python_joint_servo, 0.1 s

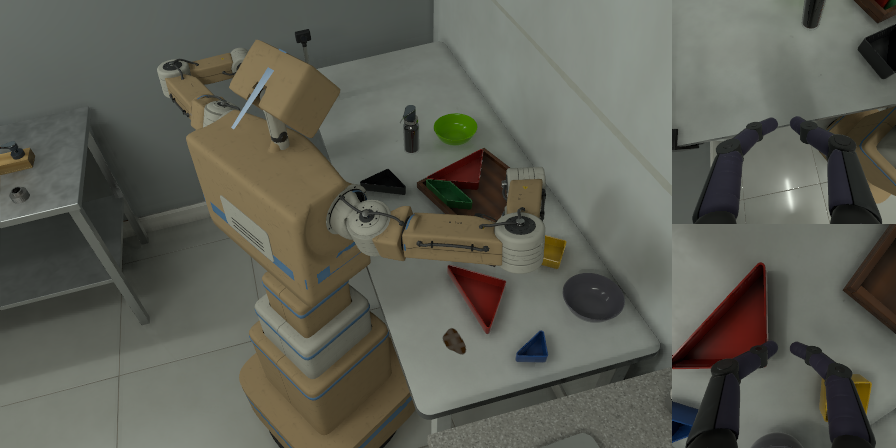R joints 108 65 -112 106 -73 15 111, 348 -376 82, -3 23 -97, 94 35 5, 13, tips 0 -15 146, 0 15 146. L joints 70 89 -72 116 -48 5 170, 405 393 120, 48 -38 -79, -62 -79 0, 14, tips 0 15 147, 0 -15 147. Torso joints 421. Base. Camera -504 -906 1290, 40 56 -73, 73 -67 -11
right.servo_j([1.884, 1.143, -1.948, 1.858, -1.280, 0.258, 1.931])
right.gripper.move(0.013)
right.move_thumb(0.000, -0.015, 0.146)
right.move_index(0.000, 0.015, 0.146)
left.servo_j([1.217, 1.549, -1.261, 2.026, -0.840, 0.083, 2.960])
left.gripper.move(0.014)
left.move_thumb(0.000, 0.015, 0.147)
left.move_index(0.000, -0.015, 0.147)
torso.move(0.421)
base.move(0.000, 0.000, 0.000)

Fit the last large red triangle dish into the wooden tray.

right.servo_j([1.857, 1.175, -1.954, 1.877, -1.298, 0.296, 1.894])
right.gripper.move(0.014)
right.move_index(0.000, 0.014, 0.146)
left.servo_j([1.217, 1.548, -1.261, 2.025, -0.839, 0.082, 2.959])
left.move_thumb(0.000, 0.016, 0.147)
